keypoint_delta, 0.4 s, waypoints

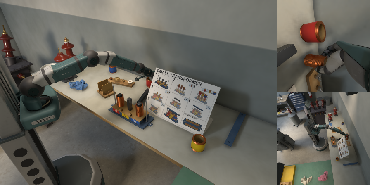R 130 747 1195, 58 79 -21, 34 0 94, 43, tips 15 17 124, 21 75 125, 4 75 126. Base. Camera 814, -2 57 82, 100 4 0

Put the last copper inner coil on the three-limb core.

R499471498504500513494500486t501513498i499491499m500493499 B500500500
